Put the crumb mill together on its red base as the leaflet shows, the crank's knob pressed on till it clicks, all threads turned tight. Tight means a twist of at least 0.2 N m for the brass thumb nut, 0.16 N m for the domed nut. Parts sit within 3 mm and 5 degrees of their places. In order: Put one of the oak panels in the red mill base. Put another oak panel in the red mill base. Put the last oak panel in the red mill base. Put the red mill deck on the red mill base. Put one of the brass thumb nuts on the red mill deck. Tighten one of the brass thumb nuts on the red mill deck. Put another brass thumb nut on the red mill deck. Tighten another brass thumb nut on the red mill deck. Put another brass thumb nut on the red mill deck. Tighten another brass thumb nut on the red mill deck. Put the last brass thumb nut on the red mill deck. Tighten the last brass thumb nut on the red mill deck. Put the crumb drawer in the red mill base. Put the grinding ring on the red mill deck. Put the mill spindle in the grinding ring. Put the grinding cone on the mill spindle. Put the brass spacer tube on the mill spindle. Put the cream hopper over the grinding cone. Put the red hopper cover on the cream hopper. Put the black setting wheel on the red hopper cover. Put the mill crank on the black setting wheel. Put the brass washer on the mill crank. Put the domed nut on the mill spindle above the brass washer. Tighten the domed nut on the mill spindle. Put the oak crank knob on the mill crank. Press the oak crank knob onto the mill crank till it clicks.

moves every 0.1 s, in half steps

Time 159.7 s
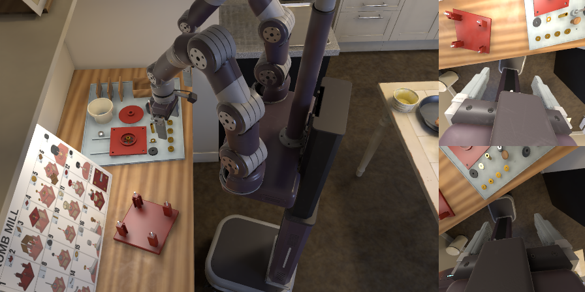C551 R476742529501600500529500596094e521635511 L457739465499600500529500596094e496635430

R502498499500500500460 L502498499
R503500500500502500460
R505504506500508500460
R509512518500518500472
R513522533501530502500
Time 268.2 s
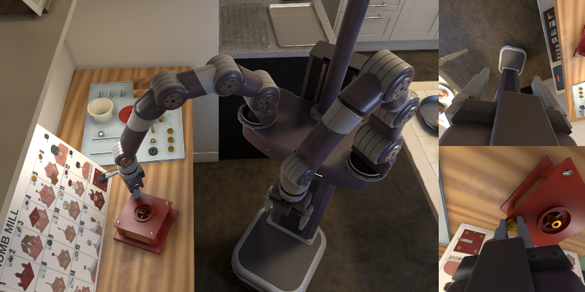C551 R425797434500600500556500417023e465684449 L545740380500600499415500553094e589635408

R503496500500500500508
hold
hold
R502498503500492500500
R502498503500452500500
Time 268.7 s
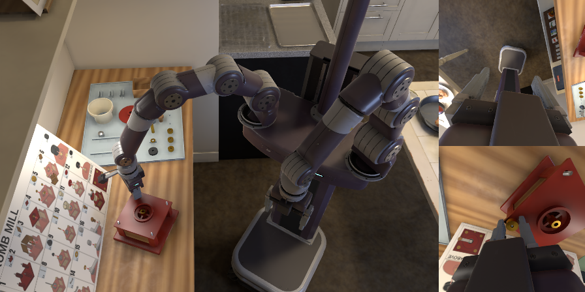C551 R425797434500600500558500418031e465684449 L545740380500600499415500553094e589635408

R503498500500412500500
R503498500500394500500
R503498500501392502500
R503498500501390502500
R503498500500390500500
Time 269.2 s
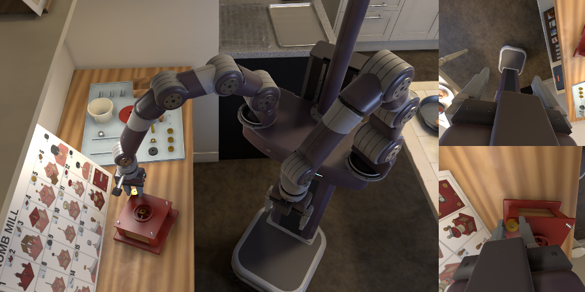C551 R425797434500600500600500501031e465684449 L545740380500600499415500553094e589635408

R501498502500390500500
R501496502500390500500
R503496500500390500500
R503498500501392502500
R503498500501392502500
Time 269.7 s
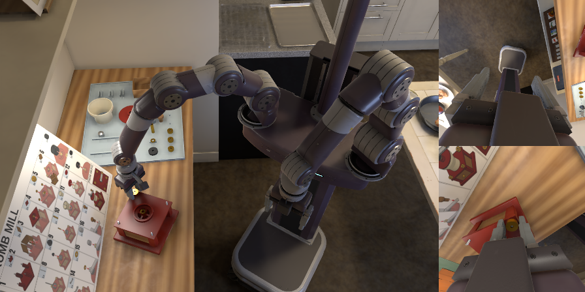C551 R425797434500600500548500588031e465684449 L545740380500600499415500553094e589635408

R503498500501390502500
R503498500501390502500
R503498500502390499500
R503496500502392499500
R503496500501392502500
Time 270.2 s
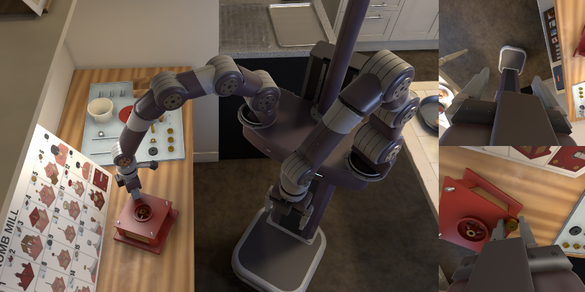C551 R425797434501600500447500585031e465684449 L545740380500600499415500553094e589635408

R503498500501390502500
R503498500501392502500
R503498500501390502500
R503498500500390500500
R503496500500392500500
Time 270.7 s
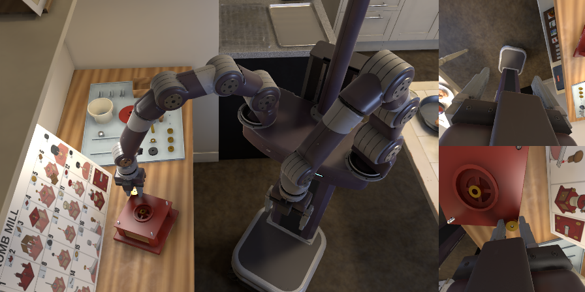C551 R425797434500600500400500496031e465684449 L545740380500600499415500553094e589635408

R503496500501390502500
R503498500501390502500
R503498500501390502500
R504498502501390502500
R504498502501398502500
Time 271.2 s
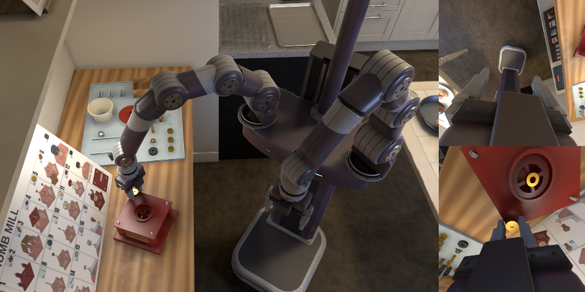C551 R425797434499600500455500411031e465684449 L545740380500600499415500553094e589635408

R503496500500438500500
R503496500500478500500
hold
hold
R501498502500502500495
